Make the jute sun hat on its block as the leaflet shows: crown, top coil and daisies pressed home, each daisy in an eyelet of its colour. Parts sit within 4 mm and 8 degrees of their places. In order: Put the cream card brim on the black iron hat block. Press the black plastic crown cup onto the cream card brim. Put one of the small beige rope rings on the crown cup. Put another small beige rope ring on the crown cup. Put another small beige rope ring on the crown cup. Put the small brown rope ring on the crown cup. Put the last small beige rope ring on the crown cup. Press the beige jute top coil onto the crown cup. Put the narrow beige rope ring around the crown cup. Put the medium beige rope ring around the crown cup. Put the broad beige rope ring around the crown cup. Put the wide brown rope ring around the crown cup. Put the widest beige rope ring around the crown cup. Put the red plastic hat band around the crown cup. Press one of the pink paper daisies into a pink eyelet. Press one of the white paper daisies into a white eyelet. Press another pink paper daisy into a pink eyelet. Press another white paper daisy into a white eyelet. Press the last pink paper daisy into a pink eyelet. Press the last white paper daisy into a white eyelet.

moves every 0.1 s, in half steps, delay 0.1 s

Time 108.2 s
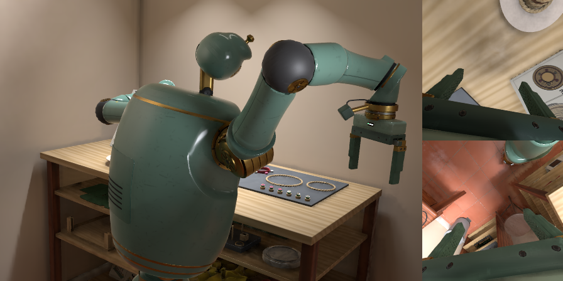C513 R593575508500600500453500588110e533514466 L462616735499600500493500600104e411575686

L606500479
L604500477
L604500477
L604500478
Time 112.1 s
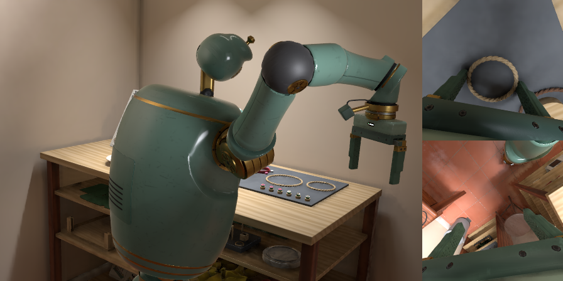C513 R593575508500600500453500588110e533514467 L527638722500600500493500600091e458568708

L498452500
L487426502
L475412505
L445422512
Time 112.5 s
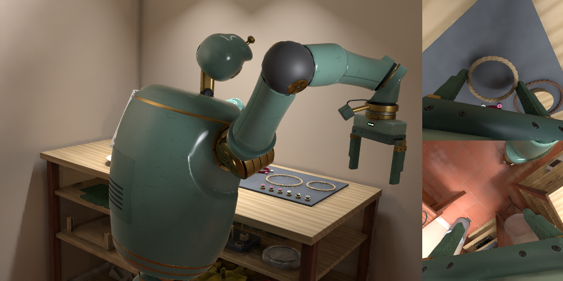C513 R593575508500600500453500588110e533514467 L525624723500600500493500600091e454565707

L418446515
L401474520
L394492521
L394498521
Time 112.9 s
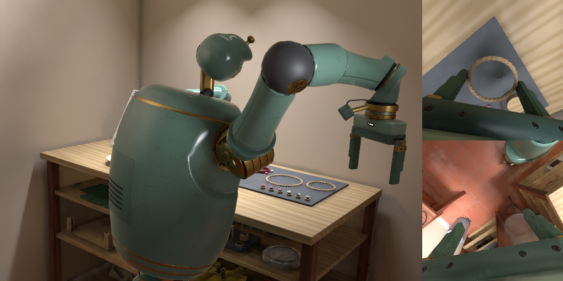C513 R593575508500600500453500588110e533514467 L502617727500600500494500600091e437567702

L392498521
L392500523
L392500521
L392500521e439520456
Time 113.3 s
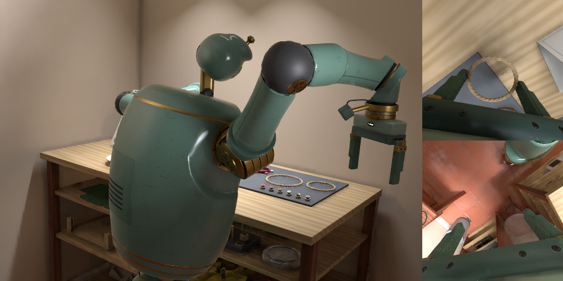C513 R593575508500600500453500588110e533514467 L482617732500600500494500600091e421571694

L392500521e443524455
L394500521e453522457
L394500523e461518460
L394500523e465518461
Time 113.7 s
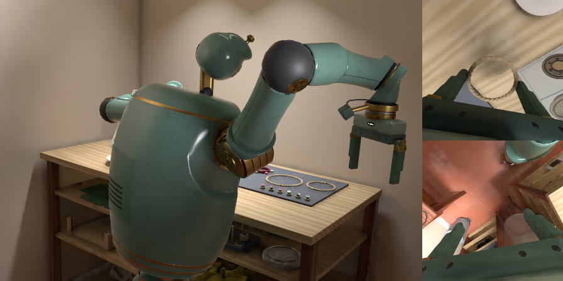C513 R593575508500600500453500588110e533514466 L459617736500600500494500600091e410575684

L394498521e470518464
L394498521e476518467
L394498523e482516474
L394500523e487514481
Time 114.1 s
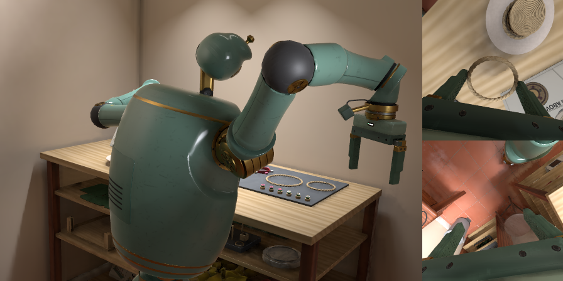C513 R593575508500600500453500588110e533514466 L436617741500600499494501600091e405579678

L394500521e493514484
L399506520
L411512520
L447516513
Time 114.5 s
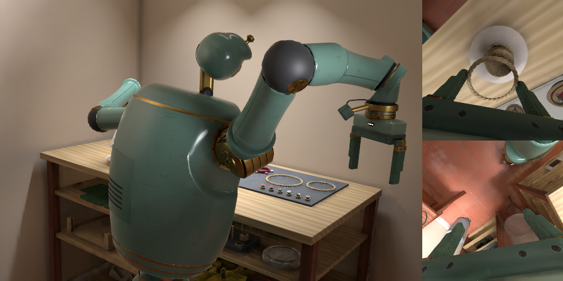C513 R593575508500600500453500588110e533514466 L413619745501600499493501600091e404582676

L481514505
L498506502
L500500500502500500500
hold
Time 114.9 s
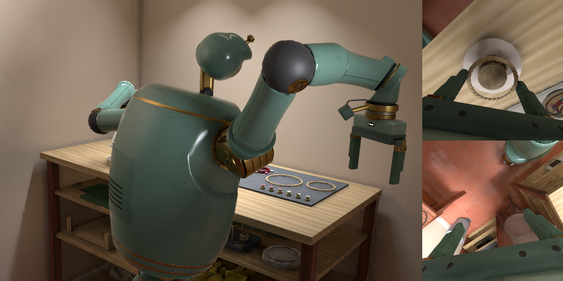C513 R593575508500600500453500588110e533514466 L412620745500600500494500600091e404583676

hold
L500524500e504516501
L500548500e507532497
L500556500e507538493
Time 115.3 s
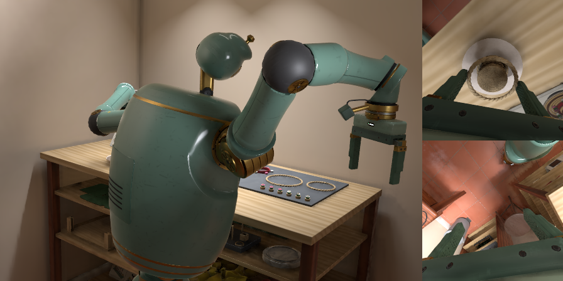C513 R593575508500600500453500588110e533514466 L412625745500600500493500600091e405587675

L500552500
L500538500
L498524500
L500510500
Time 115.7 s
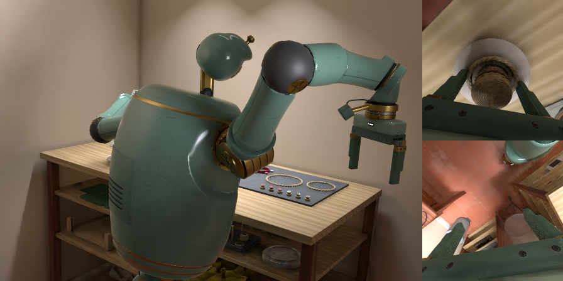C513 R593575508500600500453500588110e533514466 L412634746500600500493500600091e406592674

L500502500
hold
hold
L500500498500500500514
L500500498500500500512
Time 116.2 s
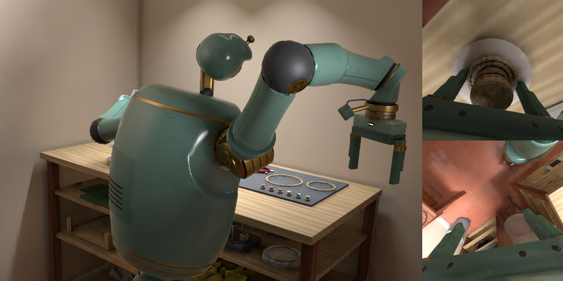C513 R593575508500600500453500588110e533514466 L413635746500600500493500600097e406592674

hold
hold
L498488500
L500466500
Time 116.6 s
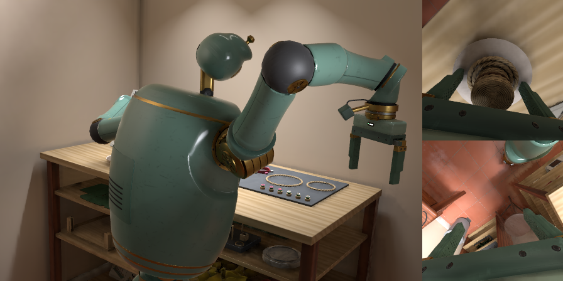C513 R593575508500600500453500588110e533514466 L412634745500600500493500600103e406591674

L500446500e497476508
L500434500e496468509
L519436495500496500500e493462507
L555446486500492500500e489460502
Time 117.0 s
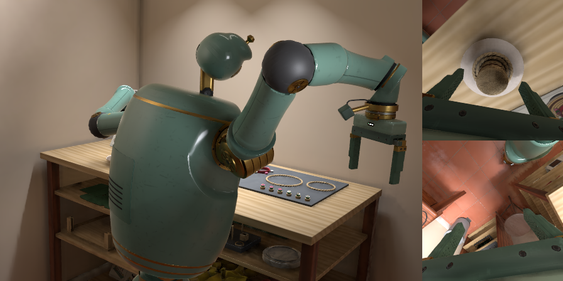C513 R593575508500600500453500588110e533514466 L414621745500600501492499600103e404584675

L584464475498490500460e491468502
L599484471498488500460
L603496470498486500460
L607500469498484498460
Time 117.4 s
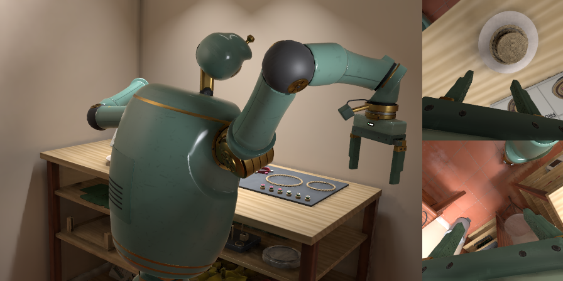C513 R593575508500600500453500588110e533514466 L434616740499600500483500599061e404578676

L607502469500484498460e514486521
L607502469500486498481e521488528
L607500469498486498500e526482533
L605500469498486498500e535480541
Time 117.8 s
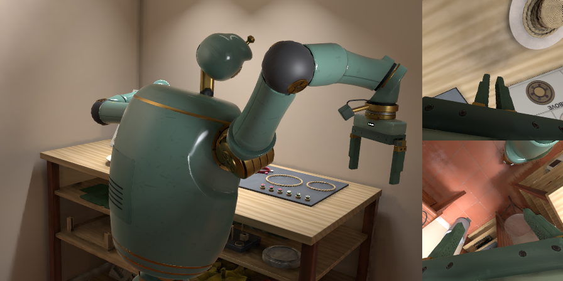C513 R593574508500600500453500588110e533514466 L457616733499600501473499596012e408574682

L605502469498486498500e537482539
L607500471500486498500e547482545
L607500471500486500500e554484547
L605498471500486498500e560484548
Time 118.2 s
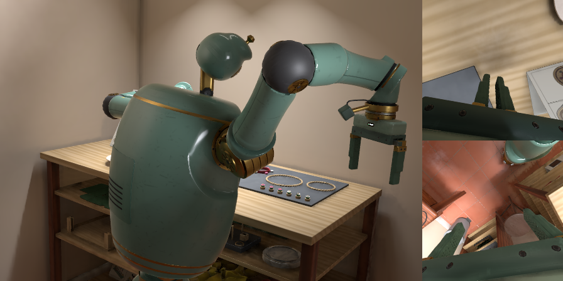C513 R593575508500600500453500588110e533514466 L480616727499600501463499593012e418570691

L605502469498486498500
L605500471498486498500
L605500471500486500500
L605500469500486500500
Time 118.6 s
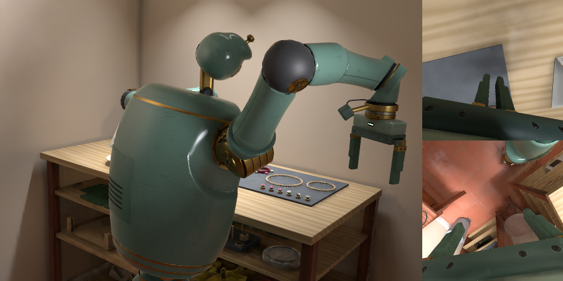C513 R593575508500600500453500588110e533514466 L503616721499600500453500588012e434567701

L605500469500486498500
L605498471500486498500
L605498473500486498500
L605500471500486498500
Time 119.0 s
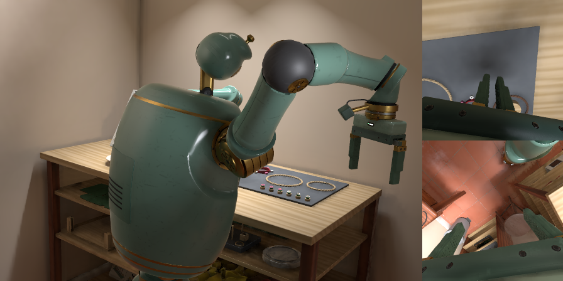C513 R593575508500600500453500588110e533514466 L526616714499600500444500583012e454565707

L605500471500486498500
L605498471500486498500e604484499
L605498473500486498500
L607498473500486498500
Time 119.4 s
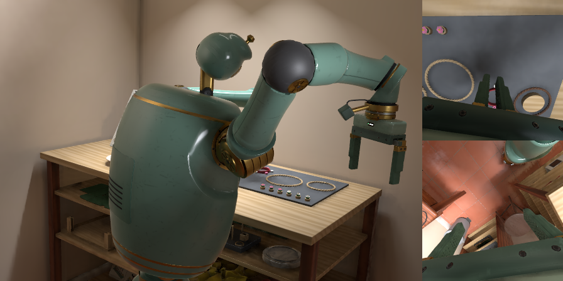C513 R593575508500600500453500588110e533514466 L549616708499600500435500576012e477562707

L605500471500486498500
L605500471502486498500
L605500473502484498500
L605500473500484498500
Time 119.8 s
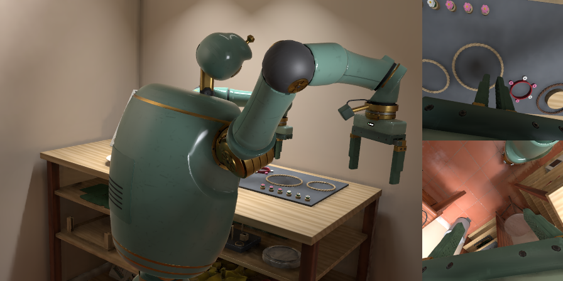C513 R593575508500600500453500588110e533514466 L572616701499600500427499568012e500561700

L605504473500484498500
L604514475502484498500
L591532478503486496500
L568550484
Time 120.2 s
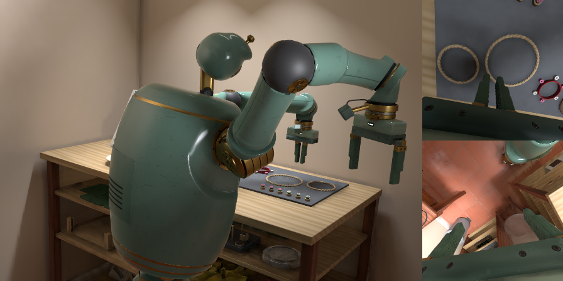C513 R593575508500600500453500588110e533514466 L594620695499600499420500559012e522564684

L540548493
L516524499502500498500
L504504503
hold
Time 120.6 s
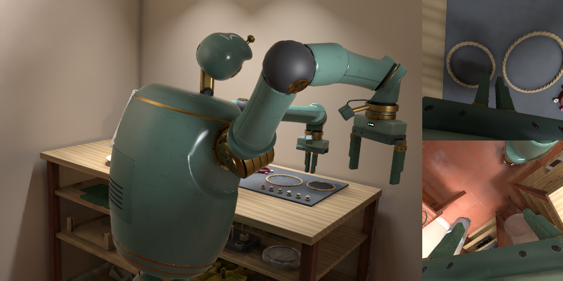C513 R593575508500600500453500588110e533514466 L599626694500600500419500559012e529569676

hold
hold
L497526504
L497550504
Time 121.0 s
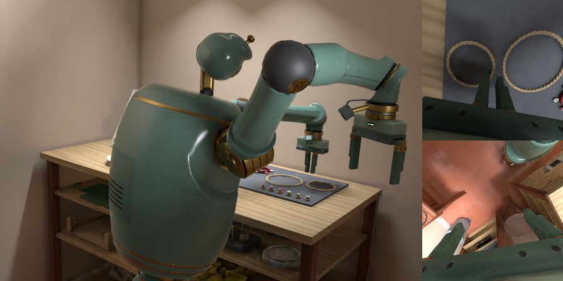C513 R593575508500600500453500588110e533514466 L599629694500600500419500559012e529570676

L500548502
L500530500
L498518500
L498516500
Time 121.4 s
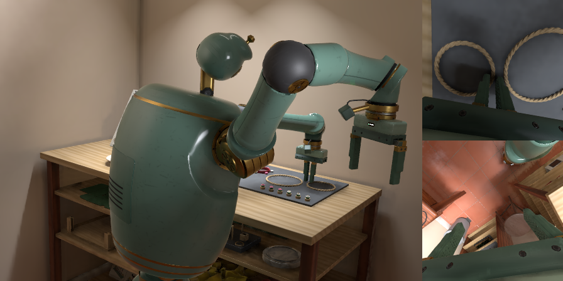C513 R593575508500600500453500588110e533514466 L599637695500600500419500559012e529574675

L500510500
hold
hold
L498498500500500500488
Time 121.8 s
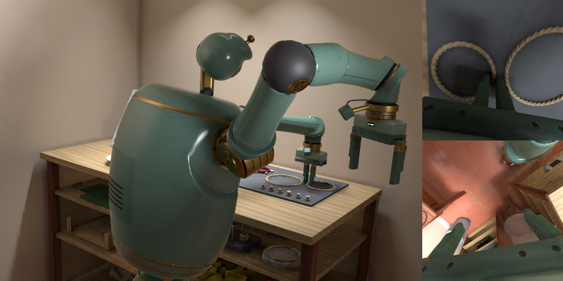C513 R593575508500600500453500588110e533514466 L599638695500600500419500559012e530575675

hold
hold
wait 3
L500478500
L498452500
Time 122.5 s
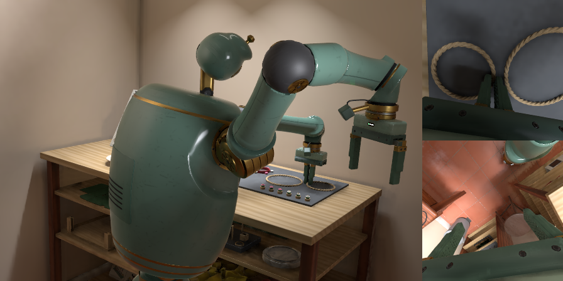C513 R593575508500600500453500588110e533514466 L599638695500600500419500559008e529574675

L489422502
L474408507e465444544
L446418516
L418442526
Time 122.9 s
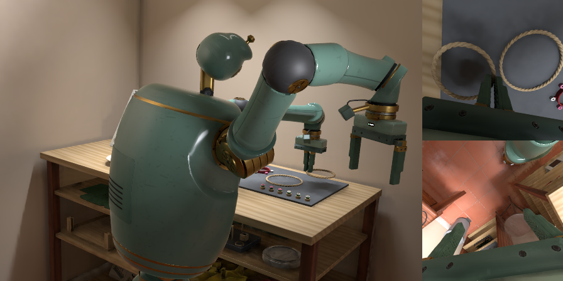C513 R593575508500600500453500588110e533514466 L595621696501600501419500559008e521564685

L399468530
L393488531
L391498531
L391500531
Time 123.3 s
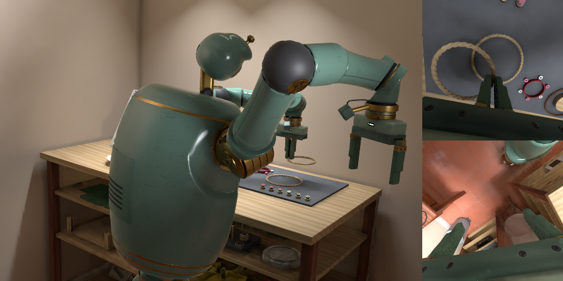C513 R593575508500600500453500588110e533514466 L574615702501600501419500559008e498561701

L391500531
L391500531
L390500533
L390500533
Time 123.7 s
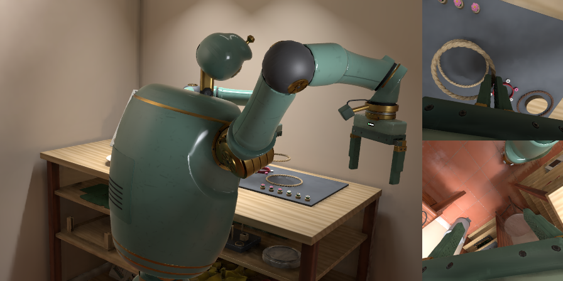C513 R593575508500600500453500588110e533514466 L551615709501600501419500559008e475562707

L390500533
L391500531
L393498531
L392498533
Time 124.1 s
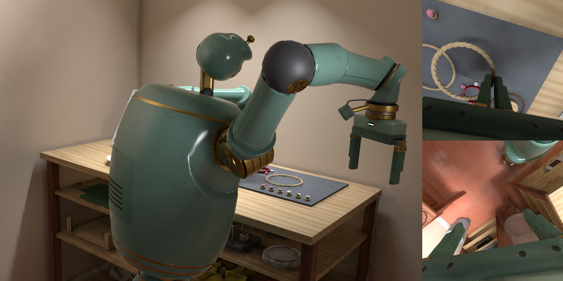C513 R593575508500600500453500588110e533514466 L528615716501600500419500559008e453564707

L390500533
L390500533
L390500533
L393500531
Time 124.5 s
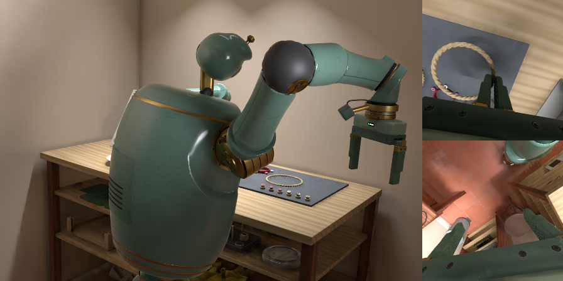C513 R593575508500600500453500588110e533514466 L504615723501600500419500559008e433567701

L393500531
L392500533e432518459
L392498533e441522459
L392500533e447520458
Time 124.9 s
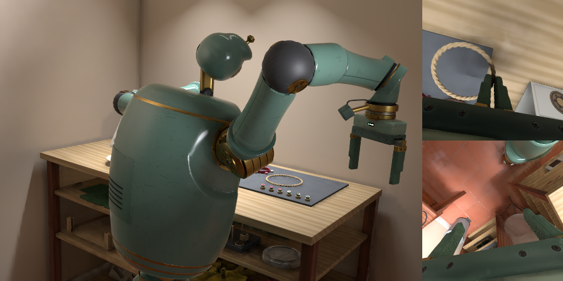C513 R593575508500600500453500588110e533514466 L481615730500600500419500559008e418571692

L392500533e453518459
L390500533e459518460
L392498533e468516466
L392498533e475518471
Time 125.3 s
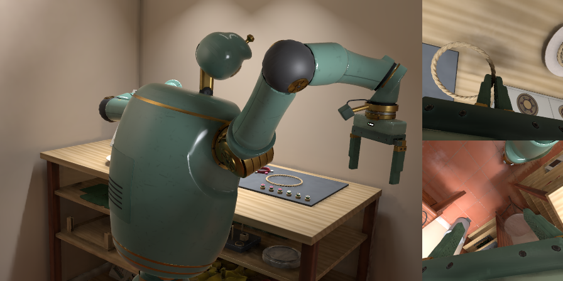C513 R593575508500600500453500588110e533514466 L458616737501600500419501559008e409575683

L392498533
L392498533
L393498531
L395500531e497516495
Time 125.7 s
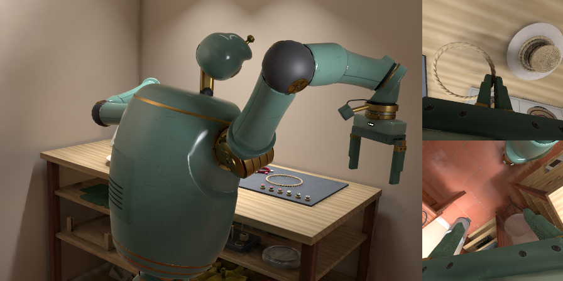C513 R593575508500600500453500588110e533514466 L435615743501600499419501559008e406577679

L394498535e508514503
L394500535e514510513
L397506532
L409512528
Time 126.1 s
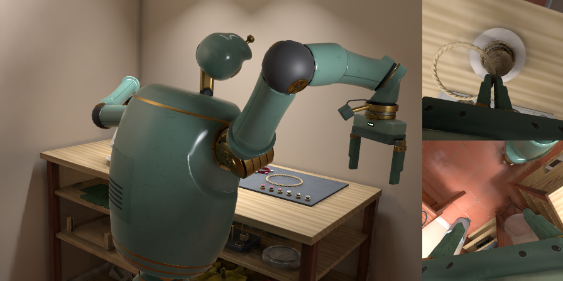C513 R593575508500600500453500588110e533514466 L412616750501600499419501559008e408579682

L446514516
L480512507
L498506502
hold
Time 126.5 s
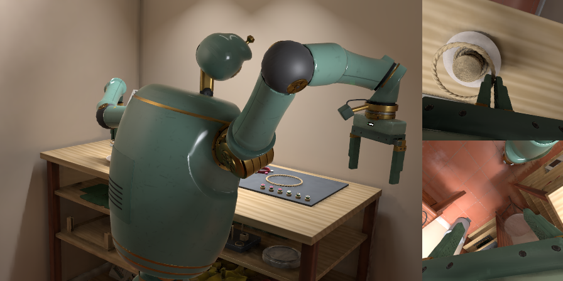C513 R593575508500600500453500588110e533514466 L402619753500600500419500559008e410580683

hold
L500500500
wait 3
L500500498
hold
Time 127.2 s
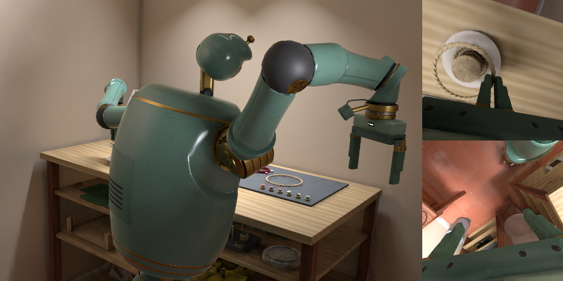C513 R593575508500600500453500588110e533514466 L402619753500600500419500559008e410580683

hold
hold
L500510498
L502526498
L500542498e503526496
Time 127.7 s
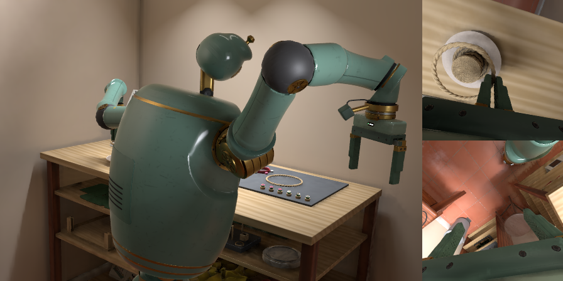C513 R593575508500600500453500588110e533514466 L403621753500600500419500559008e409581682

L500552500
L500550500
L498538500
L498520500
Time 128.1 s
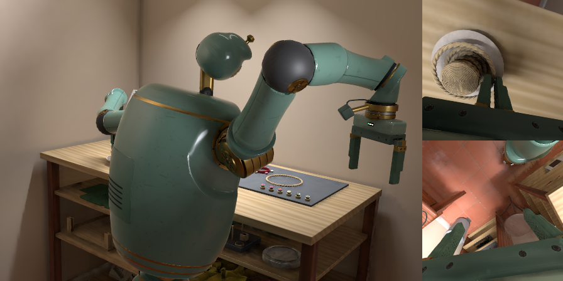C513 R593575508500600500453500588110e533514466 L403631753500600499419500559008e410586682

hold
hold
L500498500500500500515
L498498500500500500504
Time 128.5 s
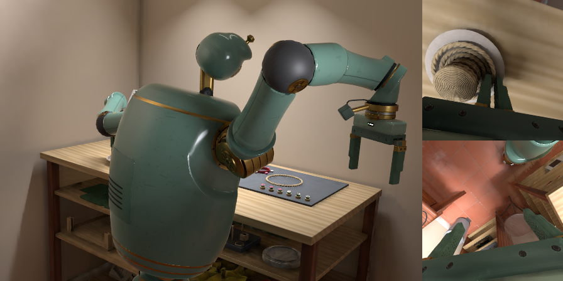C513 R593575508500600500453500588110e533514466 L403633753500600500419500559008e410586681

hold
L500498500
L500482500
L500462500
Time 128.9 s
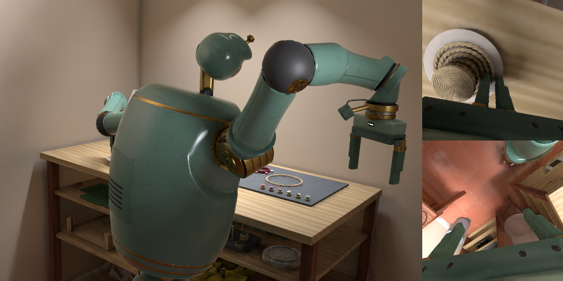C513 R593575508500600500453500588110e533514466 L402632753500600500419500559012e410586682

L500448500
L506442499
L539444499500502500500e499482504
L574454497500502500503e500488502
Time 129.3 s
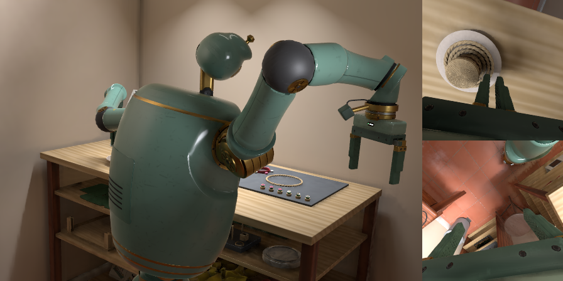C513 R593575508500600500453500588110e533514466 L404621753500600500419500559012e409581682

L598474496e501486506
L609492494498502500500e505488507
L611500494e510488512
L611500494498502498500e517488519
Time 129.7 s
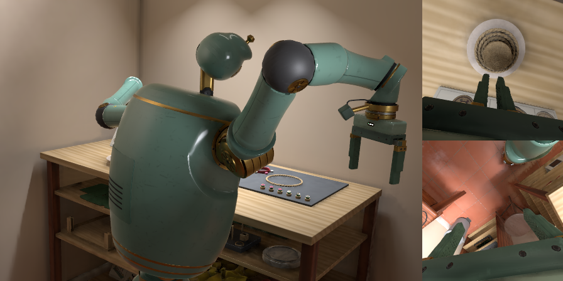C513 R593575508500600500453500588110e533514466 L425616752499600500420499560015e410578684

L611500494e522486524
L611502494500502498500e526484527
L611502494e533486531
L613500494498502498500
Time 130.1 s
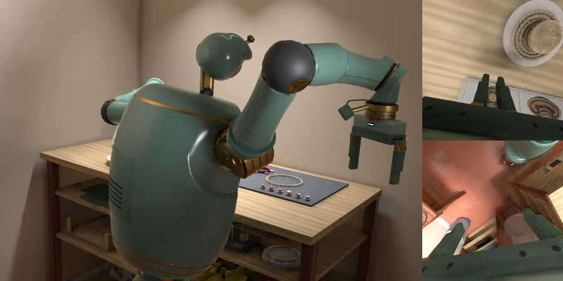C513 R593575508500600500453500588110e533514466 L449616751499600501421499561015e416575689

L613500494
L611500494500502500500
L611500494
L611500494500502498500
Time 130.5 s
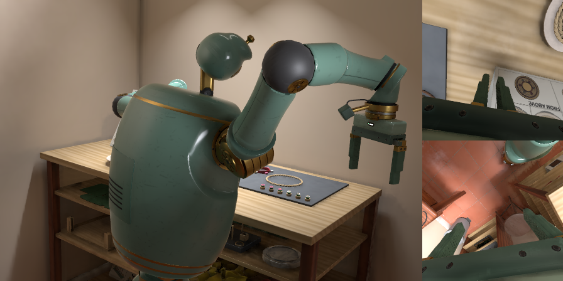C513 R593575508500600500453500588110e533514466 L473616750499600500422499562015e427570698

L611500496
L611500496500502498500
L611500494500504498500
L609500494e583474525
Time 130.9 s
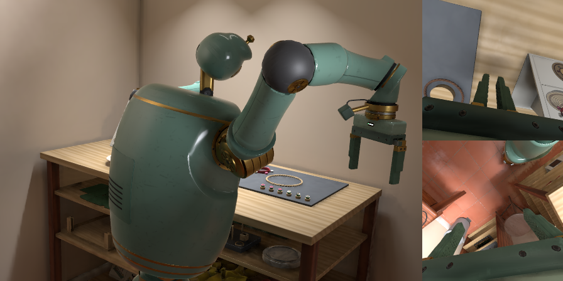C513 R593575508500600500453500588110e533514466 L497616749499600500423500563015e443565705

L609498496
L610496498502502498500
L611500496
L611502496500502498500
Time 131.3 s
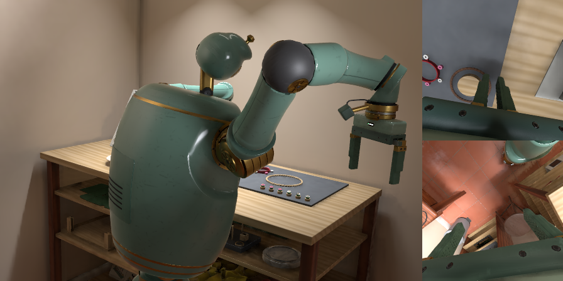C513 R593575508500600500453500588110e533514466 L521616748499600500424500564015e464561708

L609510496500502498500
L602522497
L582542497502502498500
L555556498
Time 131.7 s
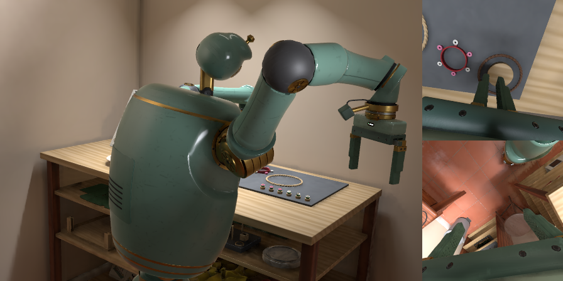C513 R593575508500600500453500588110e533514466 L544620747500600499424500565015e486563705

L526540501
hold
hold
hold
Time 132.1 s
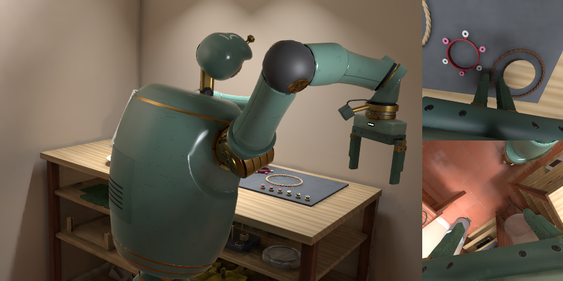C513 R593575508500600500453500588110e533514466 L549627747500600500425500566015e490565704

hold
hold
L500498502
hold
hold
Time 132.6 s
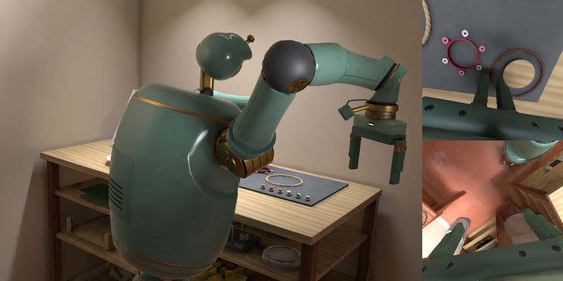C513 R593575508500600500453500588110e533514466 L549627747500600500425500566015e491565704

hold
L498524500
L496548499
L498546500
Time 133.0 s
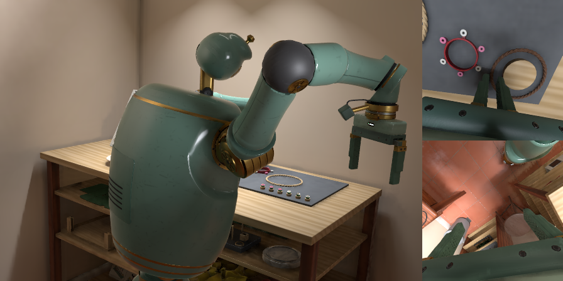C513 R593575508500600500453500588110e533514466 L548632747500600500425500566015e491568704

L500530500
L500520498
L498516498
L498510500500500500500
